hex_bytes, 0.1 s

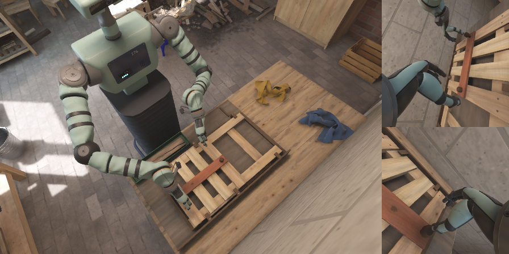R -101 968 176, 0 100 0, 62 0 -79, 56, tips 12 5 105, 20 74 106, 6 74 105. L 4 901 438, 33 93 -18, -3 20 98, 40, tips 12 -3 104, 12 -75 106, 5 -36 62. Base. Camera 1085, -6 87 49, 100 7 0

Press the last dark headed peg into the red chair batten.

7FE7FA80C8008008004E58008008008008008008008008007FF7FC7F97FA7FF7F17F9800800800800800800800800800800800800
